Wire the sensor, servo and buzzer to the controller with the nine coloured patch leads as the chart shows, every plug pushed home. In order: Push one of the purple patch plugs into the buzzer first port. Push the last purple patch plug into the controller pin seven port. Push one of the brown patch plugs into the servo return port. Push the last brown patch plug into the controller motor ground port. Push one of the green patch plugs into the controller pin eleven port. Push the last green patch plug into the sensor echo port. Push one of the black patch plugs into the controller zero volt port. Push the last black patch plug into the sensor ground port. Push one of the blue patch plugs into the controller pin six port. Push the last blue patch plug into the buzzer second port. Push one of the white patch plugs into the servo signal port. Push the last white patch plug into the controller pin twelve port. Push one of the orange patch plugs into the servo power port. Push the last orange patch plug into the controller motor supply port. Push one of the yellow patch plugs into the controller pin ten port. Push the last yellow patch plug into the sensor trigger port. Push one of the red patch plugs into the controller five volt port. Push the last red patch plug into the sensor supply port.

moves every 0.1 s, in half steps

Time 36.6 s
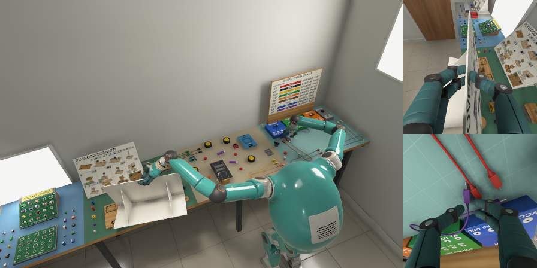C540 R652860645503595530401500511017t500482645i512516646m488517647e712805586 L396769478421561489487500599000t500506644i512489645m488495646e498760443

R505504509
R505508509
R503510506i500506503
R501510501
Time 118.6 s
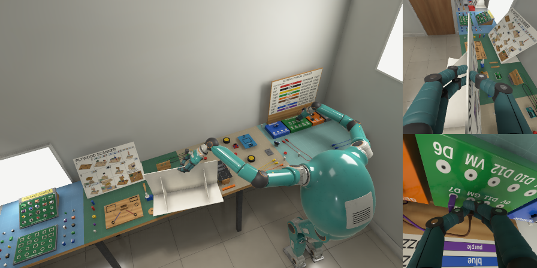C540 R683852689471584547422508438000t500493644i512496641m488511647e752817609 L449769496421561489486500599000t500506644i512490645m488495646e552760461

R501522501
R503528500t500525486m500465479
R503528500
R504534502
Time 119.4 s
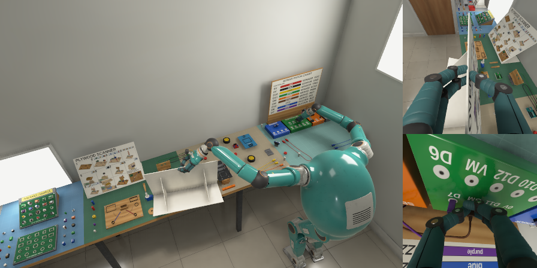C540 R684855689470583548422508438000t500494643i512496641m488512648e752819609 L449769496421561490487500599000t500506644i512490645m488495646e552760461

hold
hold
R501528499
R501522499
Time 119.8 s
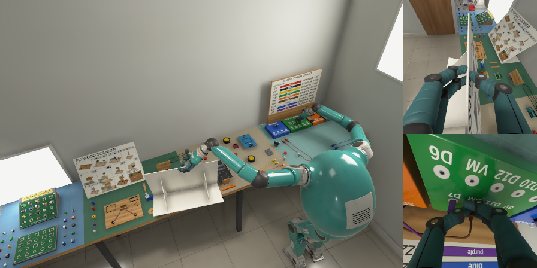C540 R684855689470583548422508438000t500494642i512496641m488512648e752819609 L449769496421561489487500599000t500506644i512490645m488495646e552760461

R500514500
hold
hold
R500508500t500520488i500491494m500475488
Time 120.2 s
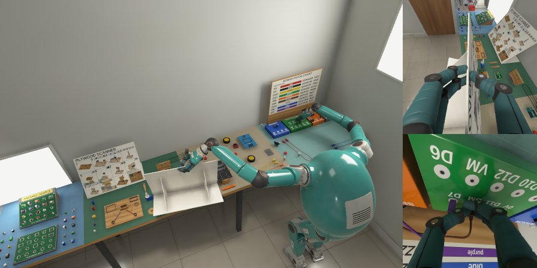C540 R684855689471583547422508437000t500494642i512496641m488513648e752818609 L449769496421561489487500599000t500506644i512490645m488495646e552760461

R500504500t500507497i500497498m500491497 L503498500500498500500
R500500500t500499500i500501500m500501500 L503498497
R500498500t500498500i500501500m500502500 L504500496500496500500
R500498500t500497500i500502500m500503500 L505502493500494500500
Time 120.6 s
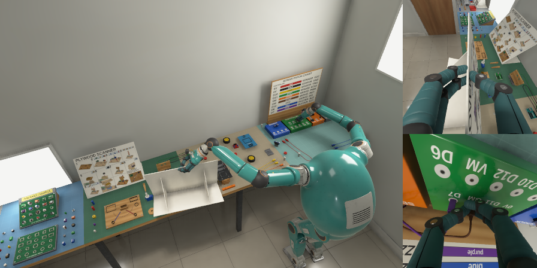C540 R684855689471584546422508437000t500492643i512498642m488515649e752818609 L450769495421561488485499599000t500506644i512490645m488495646e552760460

R500494500t500497499i500504500m500503499 L506506492500494500500
R503476497t500491501i500513503m500504499 L506508492500494500500
R505456493t500491502i500515504m500502499 L506512492500492500500
R508432488499498501500t500494502i500514504m500500499 L506514489500492500500
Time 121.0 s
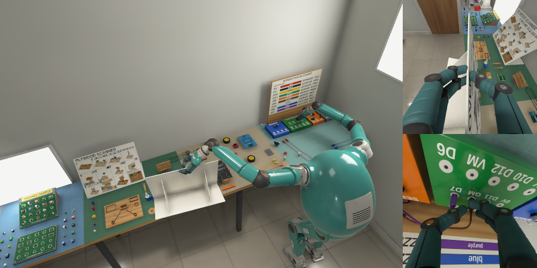C540 R684851688471584546422508438007t500487643i512504643m488518648e752815609 L451770494422560485481499598000t500506644i512490645m488495646e553759460

R511414482494496500500i500509503 L508516488499492499500
R513398472489486499500t500499501 L508516488499492499500
R508398458482474501500i500503501 L508520490500492500500
R486430434473462500500 L508522490500492500500
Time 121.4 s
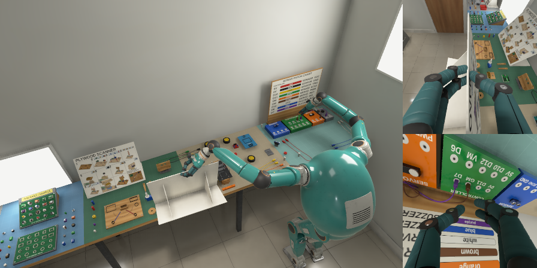C540 R686829682467587536429502429018t500482645i512516646m488517647e753806610 L452775491423560479474500597000t500506644i512490645m488495646e554758458

R465464410467462500500 L506522489501492499500
R451490398462488502500e483490508 L505522490501492499500
R447498397457520504500 L505522493500492500500
R451502404456550505500 L505524493500494500500
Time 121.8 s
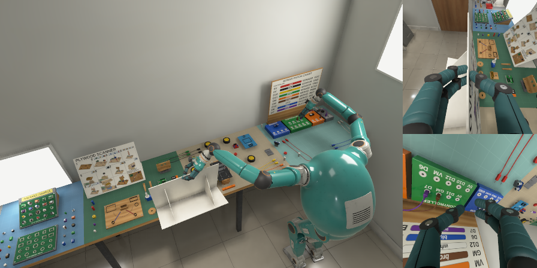C540 R677824661462592509436481426018t500482645i512517646m488517647e750803612 L453780489425561475468500595000t500506644i512490645m488495646e555758458

R456502413456572505500 L505524493500494500500
R463502423460580504500 L503522497
R467502430463582504500 L501522499499496499500
R470502440466584504500 L501522501
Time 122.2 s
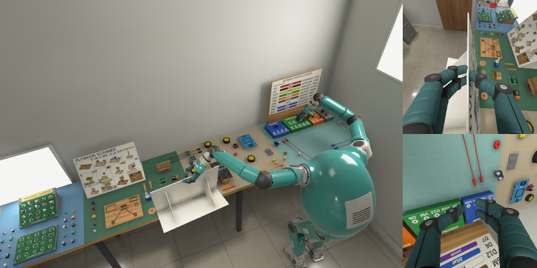C540 R668824643462592504409464480018t500482645i512517646m488517647e749805612 L454785488426561472465500594000t500506644i512490645m488495646e555758457

R472502445467586503500 L501522501500500500500
R474500448469584504500 L501518499
R477500451470584506500e496496501 L501518499
R478502455471584507500 L501516501e496508496
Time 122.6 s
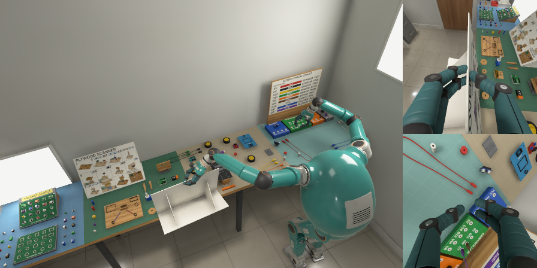C540 R663824633463592507415463538018t500482645i512517646m488517647e748805612 L454789488426561472465500594000t500506644i512490645m488495646e555758457

R479502459471582507500 L501514501
R485502465476574506500 L500512500
R488500475480564505500 L500508500
R494500484486548505500 L503506500
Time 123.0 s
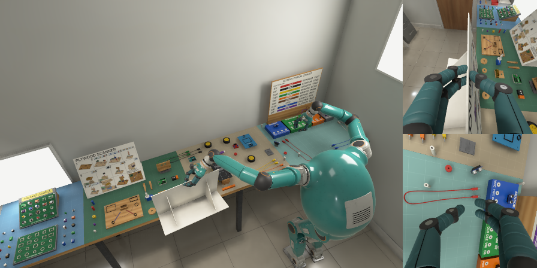C540 R659824625464592512453471583018t500482645i512517646m488517647e746804613 L454793488426561472465500594000t500506644i512490645m488495646e555759456

R496500493490534504500
R499500496496518501500 L500500500
hold
R500500500
